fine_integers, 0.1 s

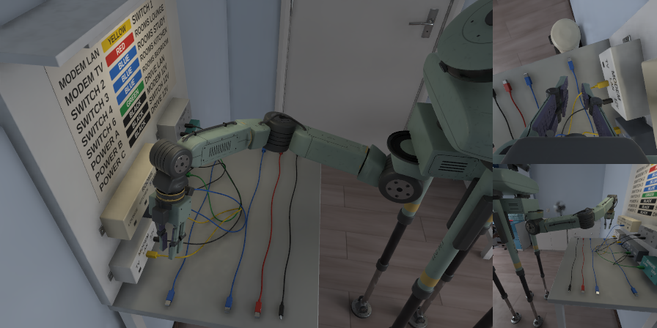R 801 275 158, 7 25 -97, 95 -30 0, 24. Base. Camera 530 758 894, 12 -74 -67, -99 -16 0
80087,27523,15820,-23915,-17592,-3123,2401,0,0,0

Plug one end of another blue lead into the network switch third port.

80141,29661,14020,-22266,-19415,-2905,2404,1,1,0
